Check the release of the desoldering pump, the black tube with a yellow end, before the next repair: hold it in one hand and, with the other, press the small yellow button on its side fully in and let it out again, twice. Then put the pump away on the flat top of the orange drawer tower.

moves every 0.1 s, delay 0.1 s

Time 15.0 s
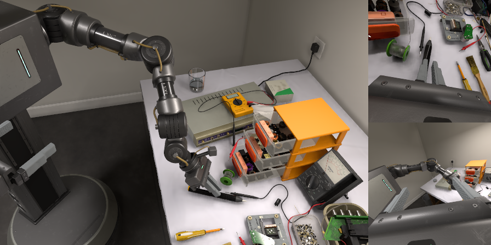C544 R425614354546507588588507453110e342649291 L531718386563572472474486405019e483631458

L486500511491500503500
L489500508493500502500
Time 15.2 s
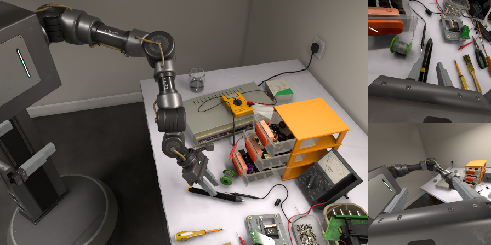C544 R425614354546507588588506453110e342649291 L528717388562571467474479406036e485631464

L494500504
hold
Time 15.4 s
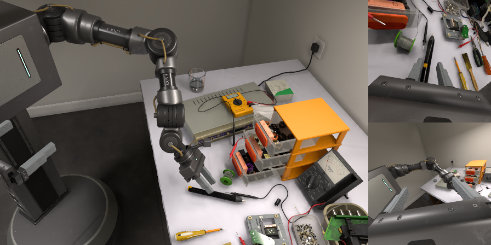C544 R425614354546507588588507453110e342649291 L526717390561571463475473407036e486631469

hold
hold
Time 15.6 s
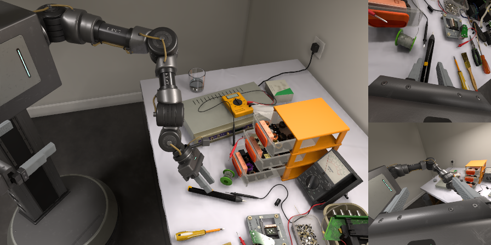C544 R425614354546507588588507453110e342649291 L525717390561570463475473407036e486631469

hold
hold
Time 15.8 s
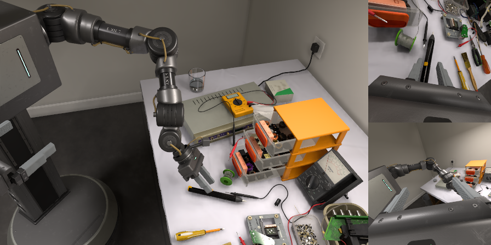C544 R425614354546507588588507453110e342649291 L525717390561570463475473407036e486631469

hold
L500499500
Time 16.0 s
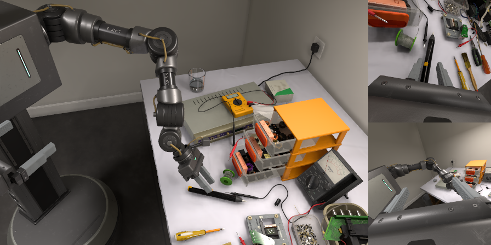C544 R425614354546507588588507453110e342649291 L525717390561570463475473407036e486631469

hold
L500502500498500501495
L501508501496501501500
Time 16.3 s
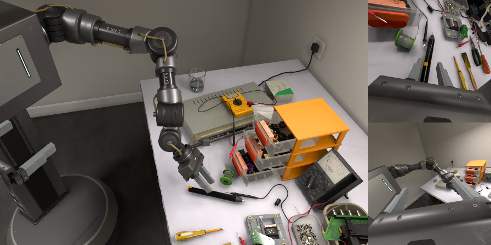C544 R425614354546507588588507453110e342649291 L525717390561570463475473407036e486631469

L501513500495501501492
L500514498495501501500
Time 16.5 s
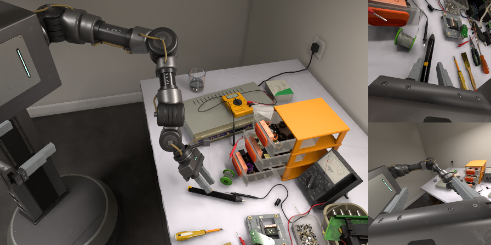C544 R425614354546507588588506453110e342649291 L525718390560570461475470408031e486632471

L499512497496500501500
L499508497497500501500
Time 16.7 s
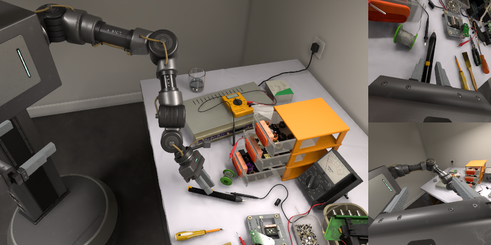C544 R425614354546507588588507453110e342649291 L525721390559569458474467409028e486634472

L499505498
hold
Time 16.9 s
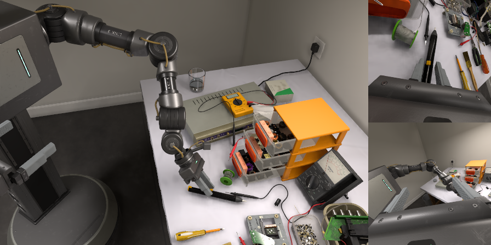C544 R425614354546507588588507453110e342649291 L525723389559568457475465410028e485636472

hold
hold
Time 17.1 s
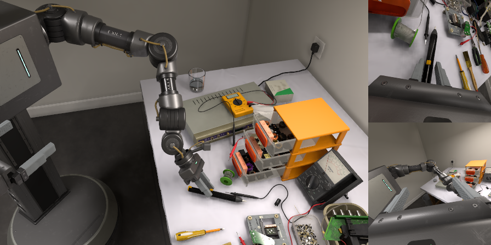C544 R425614354546507588588506453110e342649291 L525724389559568456475464410028e485637472

L500500500500500500491
hold
hold
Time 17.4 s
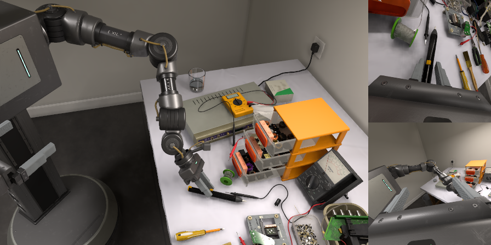C544 R425614354546507588588506453110e342649291 L525724389559568456475464410022e485637472

L500500500500500500496
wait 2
L500500500504500499500
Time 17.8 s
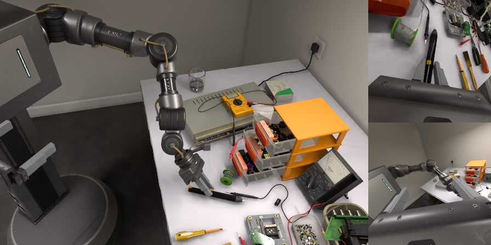C544 R425614354546507588588507453110e342649291 L525724389559568456475464410021e485637472

L500500500512500497500
L499500499518500495500e494491467
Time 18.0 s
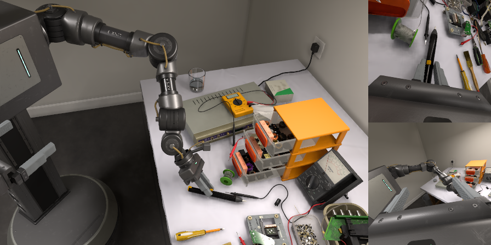C544 R425614354546507588588506453110e342649291 L525724389559569459474468409021e485636471

L499499499520500494500
L500499499520500494500
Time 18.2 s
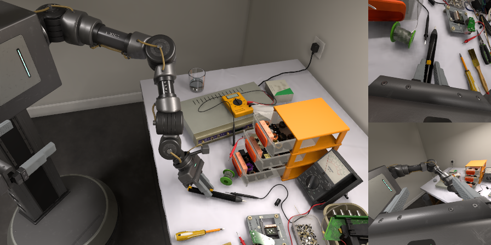C544 R425614354546507588588506453110e342649291 L525724389562572468473481406021e484635465

L500499500520499494500
L500499500520499494500
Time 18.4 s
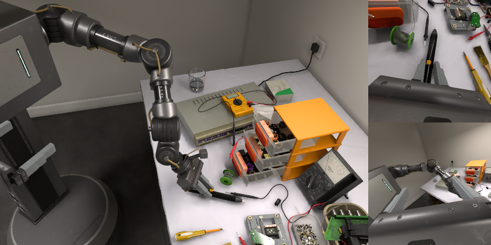C544 R425614354546507588588507453110e342649291 L525723389565573478472496404021e482634457

L499500499520500494500
L500500499520500494500
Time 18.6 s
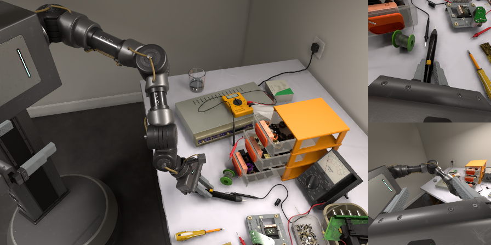C544 R425614354546507588588507453110e342649291 L525723389568573489473511404021e479635449

L500501499520500494500
L499500500516499496500
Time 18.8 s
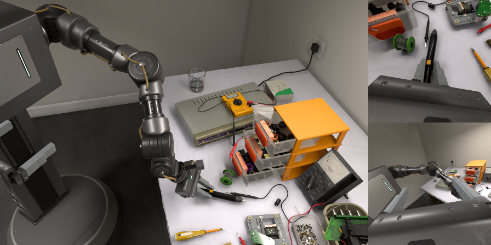C544 R425614354546507588588507453110e342649291 L525723389571571499473525407021e474636441

L499500500
L500500500502500499510
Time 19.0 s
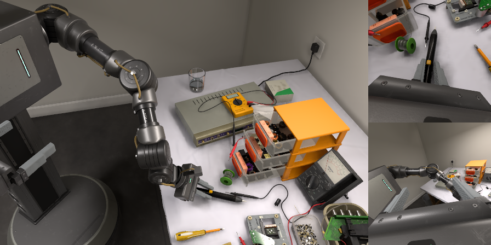C544 R425614354546507588588507453110e342649291 L525724388573569506475535410021e469638434

L500500501500500500507
L500500500500500500500
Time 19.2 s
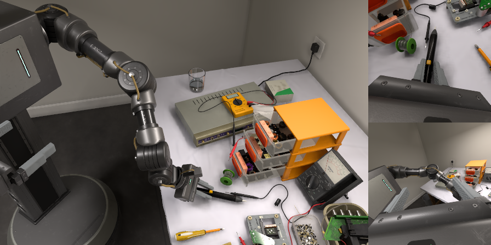C544 R425614354546507588588507453110e342649291 L525724389573568507475536410027e468639433

hold
L500501500496500501500
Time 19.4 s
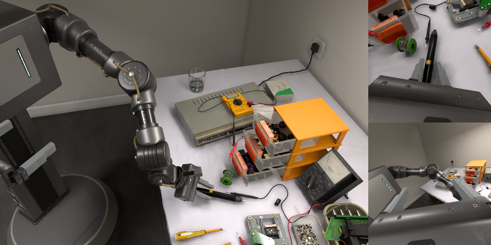C544 R425614354546507588588506453110e342649291 L525723389573568507475536410028e468639433

L500501501489500503500
L501502501483500505500
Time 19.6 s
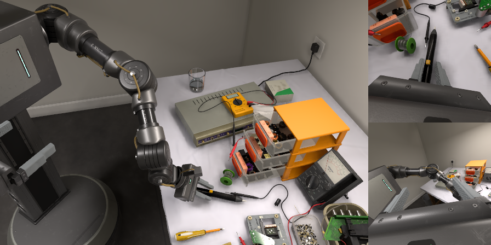C544 R425614354546507588588507453110e342649291 L525724388572569504475532409028e469639434

L501503502481500505500
L500504501482500505500
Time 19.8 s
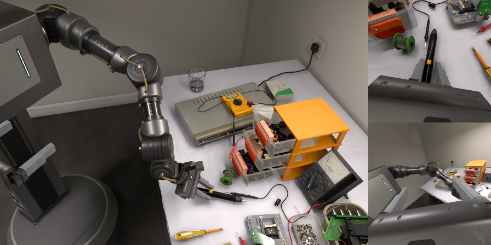C544 R425614354546507588588506453110e342649291 L525724389570572496474519405028e473637440

L499504500485501504500
L500502500490501503500e509496518
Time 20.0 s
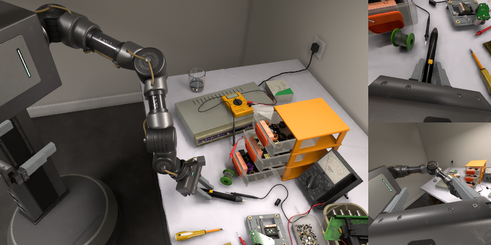C544 R425614354546507588588507453110e342649291 L525725389567573487473507404028e477636447

hold
L500500500498500501500
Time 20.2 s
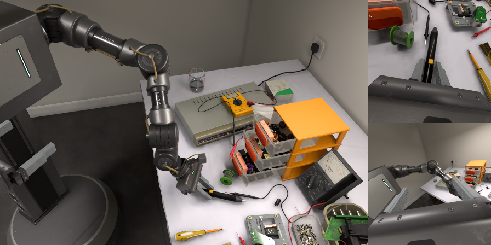C544 R425614354546507588588507453110e342649291 L525725389566573482473501404028e479636452

hold
L500500500500500500472
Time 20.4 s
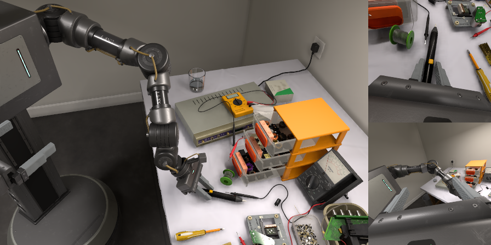C544 R425614354546507588588507453110e342649291 L525725389565573481473500404028e480635452

hold
hold
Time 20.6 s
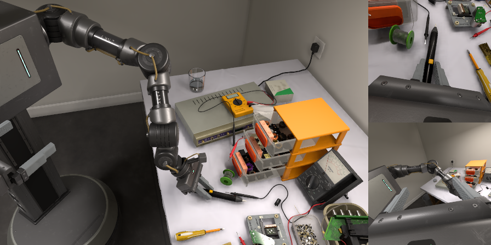C544 R425614354546507588588507453110e342649291 L525725389565573481473500404021e480635452

hold
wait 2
R508506504499500500460 L500494500
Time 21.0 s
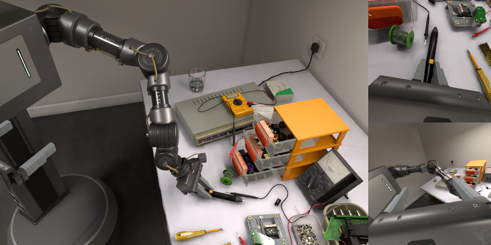C544 R425614354546507588588507453110e342649291 L525725389566573481473500404021e480635452

R517514508498499500460 L500485500
R527521512496498499460 L498474500
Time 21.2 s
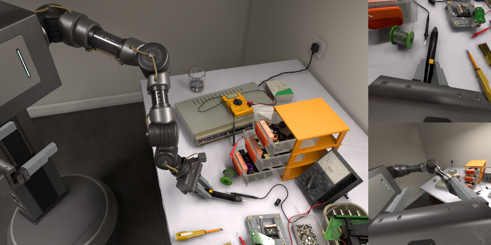C544 R427615355546508588588506453097e343649291 L525724389566573481473500404021e480635452

R534525514494498499460 L494466500500502500500
R537528514493498499460 L487458499500508500500
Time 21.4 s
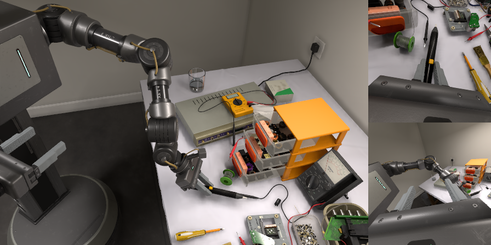C544 R433620357545510589589504455070e348649292 L524718389565573481472500404021e481632453

R537528514492498499460 L481456499500514500500
R538527513492497499460 L476461499500518500500
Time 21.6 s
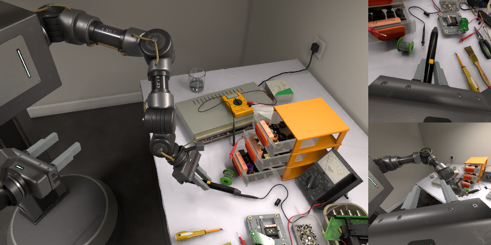C544 R441626360543514589590501456046e354649294 L521709388564573477466500406021e483626456

R539527513491497499461 L474468499500519500500
R539528513491497499500 L473475499500520500500e506475524
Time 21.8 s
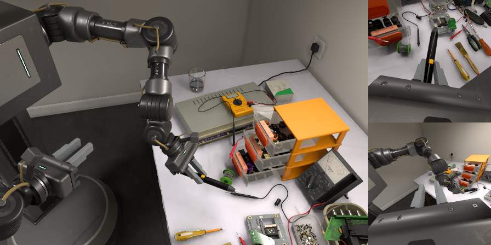C544 R449631363541519589591498459017e361647296 L516701388561573468454500411021e485619462

R538528513491497499500 L472478498500520500500e504478524
R538529513491497499500 L470479498500520501500
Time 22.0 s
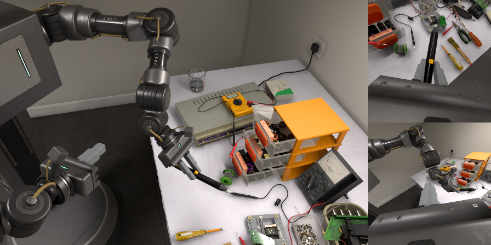C544 R457637365539524589592495461000e369644299 L511697388556573460442500419021e486614467

R537528514491498498500 L469480499500520501500
R536530516491498498500 L467479499500520500500
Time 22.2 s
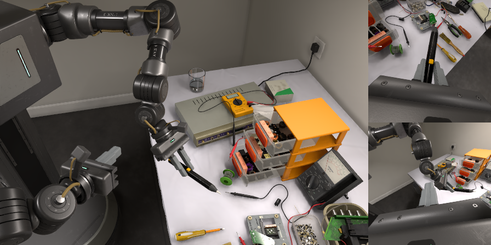C544 R465643368537529588593492464000e376640303 L504692388549573453431500427021e487610472

R534530517491498499500 L467478499500519500500
R532532518491498499500 L469478499500517500500
